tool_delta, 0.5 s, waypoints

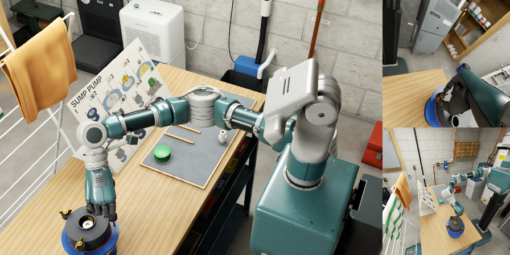R -229 1019 726, 0 100 0, 22 0 -97, 10, tips 15 28 125, 15 65 125, 6 43 74, -10 40 66, -21 39 59. Base. Camera 1194, -1 70 72, 100 1 0

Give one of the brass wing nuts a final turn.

R500499509500500500490t501509498i500494498m500500498r500500498l500500499 B500500500
